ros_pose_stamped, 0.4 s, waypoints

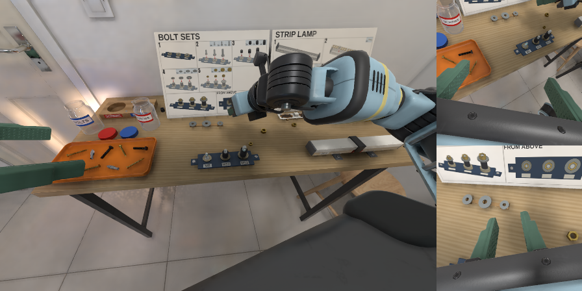R 566 -213 917, 71 6 -70, 7 -100 -1, 33. L 428 144 1025, 43 -63 -64, -81 -58 3, 110. Base. Head -20 48. Camera 225 -27 1179, 63 -23 -74, -34 -94 0
right_pose: {position: {x: 0.5657, y: -0.2133, z: 0.9175}, orientation: {x: -0.922, y: -0.032, z: -0.386, w: 0.021}}
right_gripper: {position: 0.0333}
left_pose: {position: {x: 0.4281, y: 0.1444, z: 1.0252}, orientation: {x: 0.808, y: -0.409, z: 0.370, w: 0.205}}
left_gripper: {position: 0.1100}
base: {forward: 0.0000, left: 0.0000, turn_left: 0.000}
head: {pan: -0.349, tilt: 0.839}

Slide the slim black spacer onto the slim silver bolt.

right_pose: {position: {x: 0.5655, y: -0.2129, z: 0.9167}, orientation: {x: -0.922, y: -0.032, z: -0.386, w: 0.021}}
left_pose: {position: {x: 0.4284, y: 0.1447, z: 1.0250}, orientation: {x: 0.808, y: -0.409, z: 0.370, w: 0.206}}
base: {forward: 0.0224, left: 0.0329, turn_left: -0.204}
